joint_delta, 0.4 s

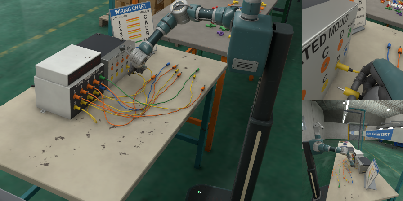R joints 84 23 -124 78 -121 87 -2, 605 -209 894, 39 -11 -91, -22 -98 3, 1, tips 18 35 106, 18 57 108, 7 45 62, -10 43 56, -22 42 51. Torso joints 801. Base. Camera 107 1688 1948, 16 -83 -53, -97 -24 7

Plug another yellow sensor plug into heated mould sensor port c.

R496491497483491493498499t502506497i501494497m500500500r500500500l501499500
